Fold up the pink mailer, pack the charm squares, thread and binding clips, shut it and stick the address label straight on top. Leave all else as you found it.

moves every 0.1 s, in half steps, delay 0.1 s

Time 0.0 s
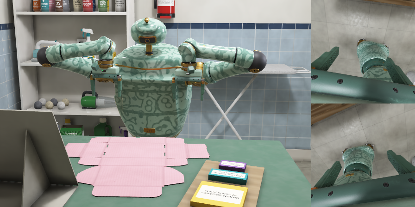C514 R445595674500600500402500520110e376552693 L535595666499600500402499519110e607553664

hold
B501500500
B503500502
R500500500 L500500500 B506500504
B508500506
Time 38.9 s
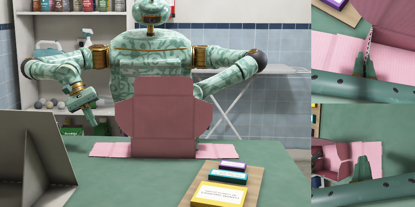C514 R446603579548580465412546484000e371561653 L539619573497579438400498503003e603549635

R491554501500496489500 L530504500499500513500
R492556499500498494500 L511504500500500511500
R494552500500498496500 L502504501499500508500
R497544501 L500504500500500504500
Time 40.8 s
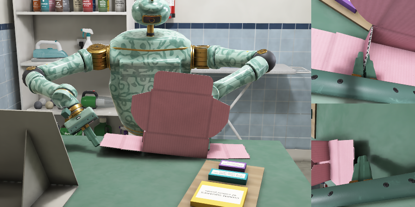C514 R452620579556576467417552481000e373569651 L545619573489578438401489503003e609550640

R523426501e503468486 L493504501500500489500
R520454498501498498523 L493504501500500489500
R519468495 L496504500500500489500
R526466494500500500515 L497504501499500491500
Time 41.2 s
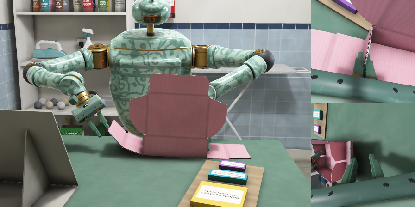C514 R456607579556576467417553481035e375564648 L544619573495578438400496503003e606549638

R539462494 L497504501501500492500
R552460495500500500508
R562462495 L499504502501500498500
R569468496
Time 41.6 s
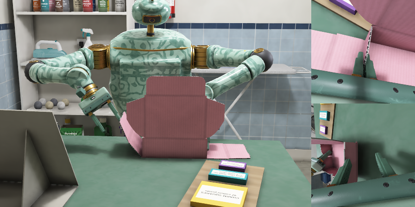C514 R465599577555576467417552481058e380560642 L544619573498578438400499503003e605549637

R575478496
R575488496499498497500
R561498499500498494500
R544504499499496491503
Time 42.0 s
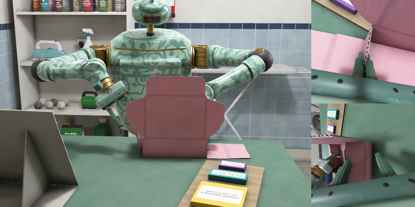C514 R481596576556576467417553481058e389560634 L544619573498578438400499503003e605549637

R538510498499496491500
R538514498499496493500
R535520499500498496500
R530524500500500500503
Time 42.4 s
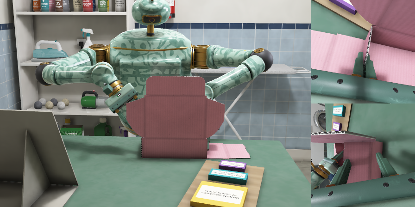C514 R489598576561572469421558479060e394563632 L544619573498578438400499503003e605549637

R523526501496504509500
R518524503495506517500
R513524505494510526500
R510526506496512531500
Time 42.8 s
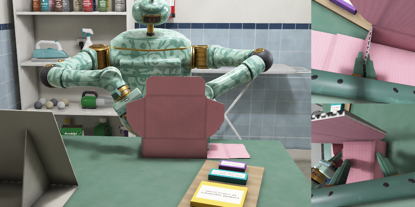C514 R493603576554576465416551480064e399562628 L544619573498578438400499503003e605549637

R507528505498514532500
R505530504498514532497
R500528504497516533500e552468478
R500528506497516533494
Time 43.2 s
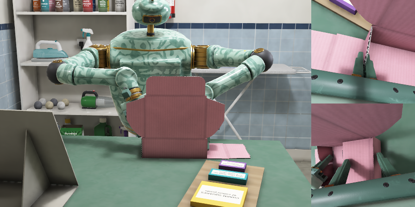C514 R495609577532584457405530488061e410557624 L544619573498578438400499503003e605549637

R498526506495516533500
R495528507496516531491
R491528505495514528500
R491532505495510522490
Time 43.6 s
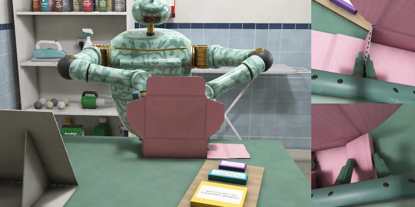C514 R494614578507587451400508499046e421553621 L544619573498578438400499503003e605548637

R488530504495506513489
R488528504496502505484
R487518505
R487518510502500501490 L496504500
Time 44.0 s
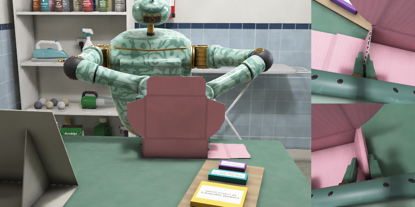C514 R491618578499584446400500503024e422554621 L544619573498578438400499502003e605548637

R484518508504500502490
R482516508503500503490
R481516503505500504490
R481516503505498504490
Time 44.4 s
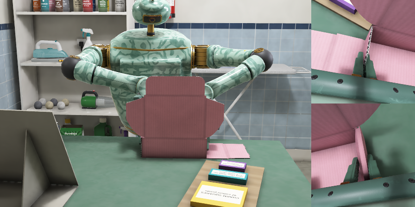C514 R490618579500584446400502503020e420554621 L544619574497579438400499503003e605548637

R484514502504498506490
R484514502504500506491
R484514502504500506492
R487514501504500506493
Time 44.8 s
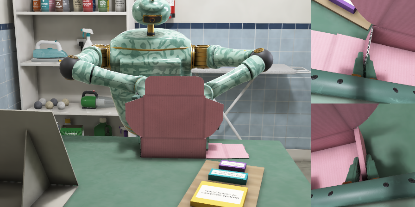C514 R489618579500584446400503503014e419554621 L543619574497579438400499504003e605549637

R489514500504500506494
R491514501504500506494
R491514501502500505495
R491514501503498503495
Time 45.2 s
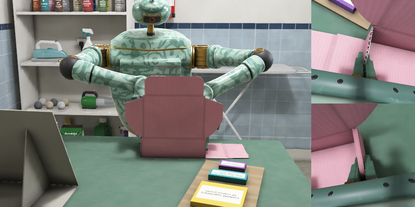C514 R488618580498584446400500504010e419554621 L543619574497579438400499504003e605549637

hold
hold
hold
R496518500503498499508
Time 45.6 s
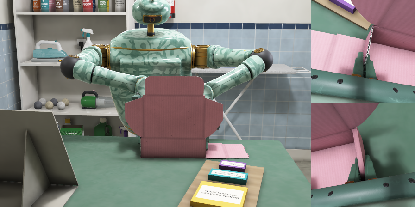C514 R488618580497584447400499504009e420554621 L543619574497579438400499504003e605549637

R497520501
R498522499502498501508
R500522500
R500522500
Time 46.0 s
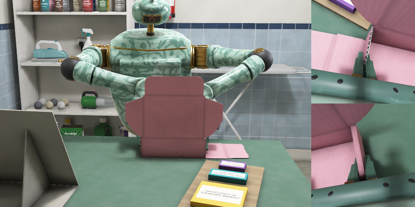C514 R488620580497585447400499503011e420555621 L543619574497579438400499504003e605549637

R500520500
R498518499
R498518499
R498518499
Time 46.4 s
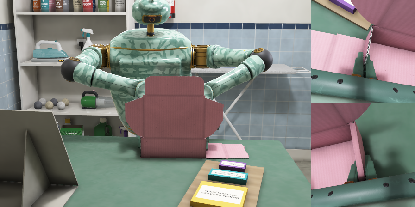C514 R488622580498585447400499503011e420556621 L543619574497579438400499504003e605549637

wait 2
R498506499500500500490
R498498499
R496496498
R496494498
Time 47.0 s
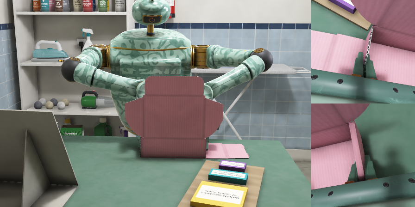C514 R488622580496585448400498504009e421556621 L543619574497579438400499504003e605548637

R496492500
R495492502
hold
hold
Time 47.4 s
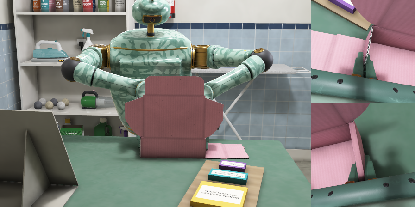C514 R488621579496585448400498504009e421556621 L543619574496579438400499504003e605549637

hold
R500500500500498496508
R502504501
R502506501
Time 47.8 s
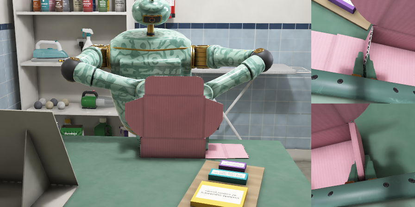C514 R488622579497585448400498504009e420556621 L543619574497579438400499504003e605548637

R502508501
R502512501
R502516501499498497508
hold
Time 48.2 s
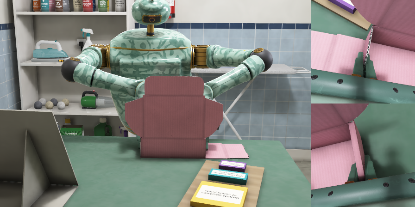C514 R488622579497585448400499504010e421556621 L543619574497579438400499504003e605549637

hold
R502508501499498497490 L503500497499498497526
R502502501 L504492500
L504464512
R502500501 L501432529500498500500
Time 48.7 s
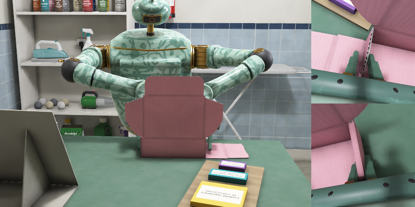C514 R488622579498585448400499503009e420556621 L544618574498579438400500503029e606547637

L500412537
L507412535502500501493e524448531
L532444517509506510500
L562482497517514522492
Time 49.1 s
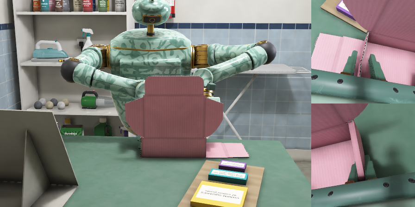C514 R488622579498585448400499503009e420557621 L545601581497579439400499504022e613539645

R502500501499500497500 L580502485518516529500
R502500501498500495500 L583502482518516529494
R498500499499500493500 L580500483518518529500
R498500499498500490500 L580500483518518529500
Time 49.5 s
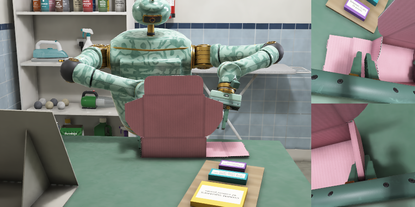C514 R488622580500585448400502503009e419557622 L561601578474583451403477513009e624545660

R498500499498500490500 L582502484518518529500
R498500499498500488500 L579504487516518530491
R498500499498500490500 L569524490513516527500
L560548492511512522500
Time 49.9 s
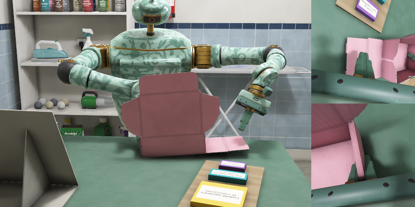C514 R488622580506585448400509503009e415559623 L579602575450580465413455521000e626550663

R500500500499500497500 L543570496505508513500
L530576500501504507500
L514552502
hold
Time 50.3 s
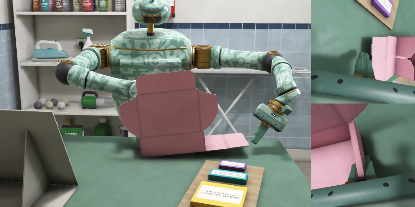C514 R488622579507585448401511503009e414559623 L588616574442576471419447524000e624556660

hold
hold
hold
hold
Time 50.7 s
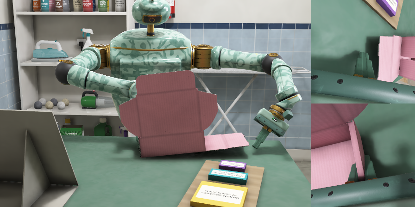C514 R488622579507585448401511503009e414559623 L588617574442576470419447524000e624556660

L501498503
hold
L499498502
hold
L499498502
hold
L484502502
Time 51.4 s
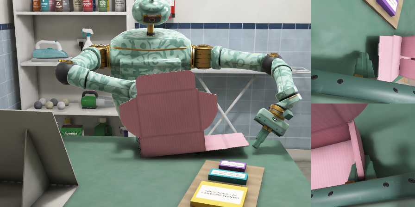C514 R488622579507585448401511503009e414559623 L588616574442576470419447524000e624556661

L455510503e496496490
R500500500497500501500 L443490502
R500500500498500504500 L454444501
R500500500499500508500 L474426500500500500515
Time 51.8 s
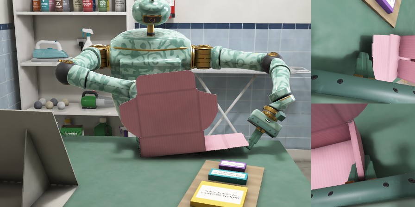C514 R488622579506585448401509503009e415558622 L579615574442576470418447524000e624553660

R504500502498498510500 L480444501
R504500502500498511500 L482464497499500502535
R502502501499498513500 L478468495
R502500501498498510500 L469464496500500500540
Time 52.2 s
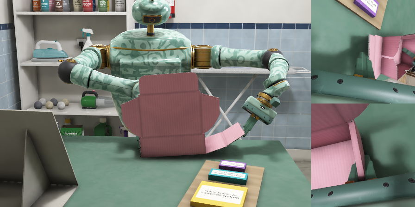C514 R488622579501585448400503504009e419557621 L575604574442576470419447524000e624550660

L456460497500500500540
L442462500500500500537e489478485
L433466500e488478482
L426474502e484480476
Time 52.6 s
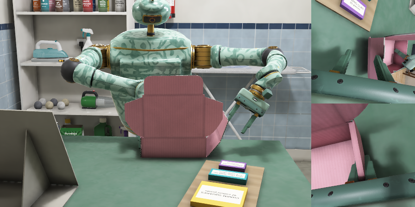C514 R488622579498585448400500503009e420557621 L565596573442576470419447524059e622546657

L423486503e481484473
L432490502499500502500
L449500503500502506500
L460506503501504509500
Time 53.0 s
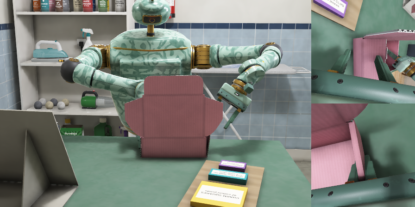C514 R488622579498585448400500503009e420557621 L550593574442576470419446524059e619544652

L462514502501504509500
L462518502499504508503
L466522503500502504500
L472522504497498497503
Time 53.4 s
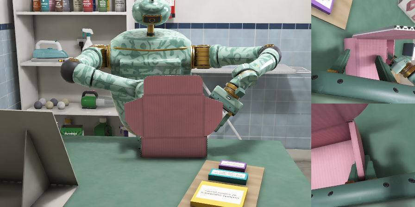C514 R488622579498585448400500503009e420557621 L543597573436572472423442526061e617547649

L479522504493494486500
L483520504492492477500
L490522504494488474500e477458482
L494524504493486469500
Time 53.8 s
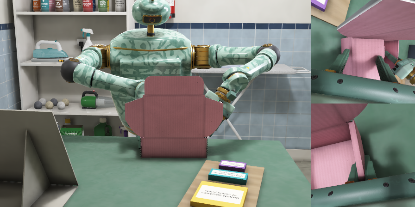C514 R488622580498585448400499503009e420557621 L538601574446577467416451524064e613542646

L496526505492486466500
L498526506492484466497e466476473
L502524505492484466500e473494476
L505524504491484468491e467500471
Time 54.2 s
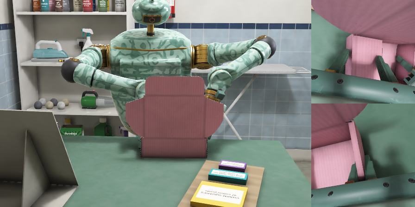C514 R488622580497585448400499503009e420557621 L537607575469585458405473516064e607536640

L505524504491484470500
L507526503492486473482
L510526502491486475500
L509530504492490482488e476516479
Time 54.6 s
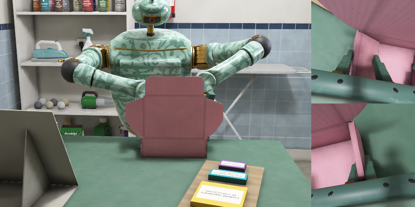C514 R488622580497585448400499503009e420557621 L539612576492587451400494506046e600535635

L512528503495496491500
L511526505498500499490
L515516506500500500490
L512512507501500498490
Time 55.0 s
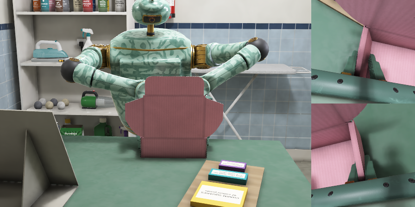C514 R488622580498585448400499503009e420557621 L541616576498585447400499503027e600538634

L517512507503500499490e516510509
L517510505503500497490e516514509
L518508503502500494490e509518504
L517506501503502493490e507510503
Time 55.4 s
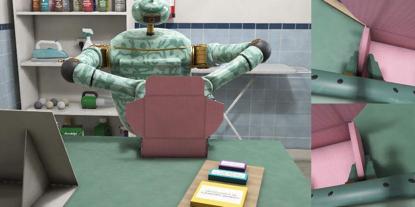C514 R489622580498585448400499502009e420557621 L542616577496584447400497502021e604541636

L517506501503502493490
L515506500501500492491
L511506500500500494493
L508506501502500494495
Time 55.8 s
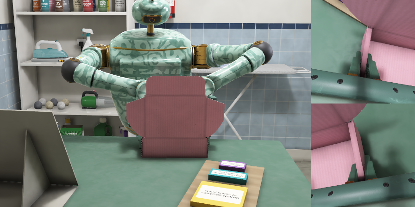C514 R489622580498585448400499502009e421557621 L544616577497585447400498502011e605541637

L508506501502500496495
L508506501502502496495
L506506500
hold
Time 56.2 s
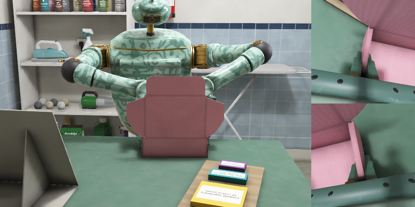C514 R489622580498585448400499502009e421557621 L544616577499585447400500502009e604541637

L506508500501502498508
L504514502
L502520501
L499524502503500499508
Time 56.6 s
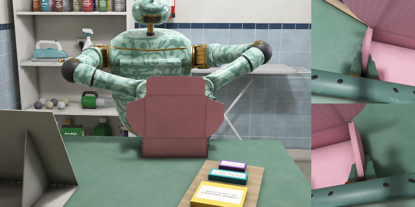C514 R489622580498585448400499502009e421557621 L544616577499585447400500502010e604541636

L499526502
L500522500
L500518500
L500514500500502500500
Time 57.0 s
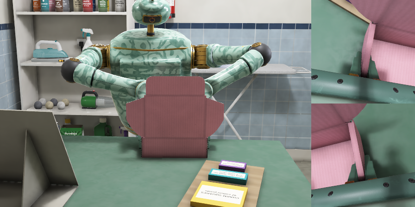C514 R489622580498585448400499502009e420557621 L544620577499585447400500502010e603543635

L502514501
hold
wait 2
L500506500500502500490
R495500496 L498500499
